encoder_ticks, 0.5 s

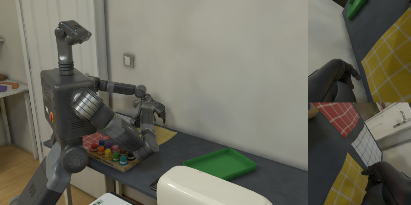R joints 44 7 -58 91 56 -68 -53, 414 123 62, 33 10 -94, -30 95 0, 72, tips 15 -13 123, 15 105 124, 6 44 75, -10 40 66, -21 39 59. L joints 64 43 -75 82 71 -42 -31, 589 196 63, 30 16 -94, -47 89 0, 34, tips 15 -13 125, 15 -80 126, 6 -44 75, -10 -40 66, -21 -39 60. Torso joints 326. Base. Camera -316 -1299 831, 47 81 -35, 86 -50 0
2549,2129,1387,3087,2681,1269,1450,72,15,-13,123,15,105,124,6,44,75,-10,40,66,-21,39,59,2772,2532,1198,2978,2853,1569,1690,34,15,-13,125,15,-80,126,6,-44,75,-10,-40,66,-21,-39,60,326,0,0,2048

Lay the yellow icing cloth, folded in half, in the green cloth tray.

2542,2132,1384,3081,2680,1279,1441,63,15,-5,125,15,97,125,6,44,74,-10,40,66,-22,39,58,2774,2527,1179,2969,2854,1586,1692,35,15,-12,125,15,-81,126,6,-44,75,-10,-39,66,-21,-39,60,327,0,0,2048
